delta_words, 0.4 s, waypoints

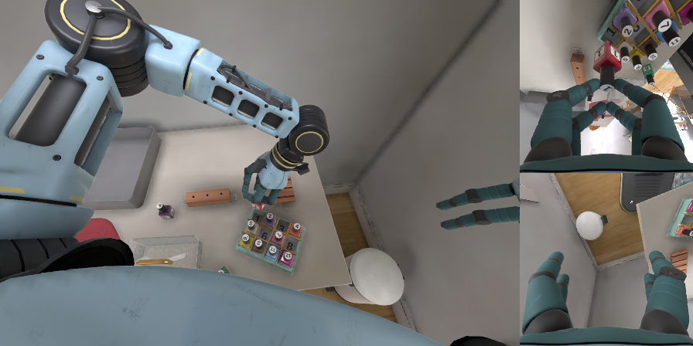R 389 347 110, 0 100 0, -97 0 23, 112, tips 19 -66 131, 19 66 131, -19 66 131, -19 -66 131. L -27 453 224, -48 87 -11, 24 1 -97, 15, tips 19 16 130, 19 -15 131, -19 -7 128, -19 7 128. Base. Camera 640, -2 85 53, 100 2 0

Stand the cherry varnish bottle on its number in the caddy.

R right 0 tipaway 0t500500500i500500500m500500500r500500500 L left 4 down 13 near 15 tipnear 1 ccw 9 close 15t500491497i500513495m500503499r500496498 B500500500
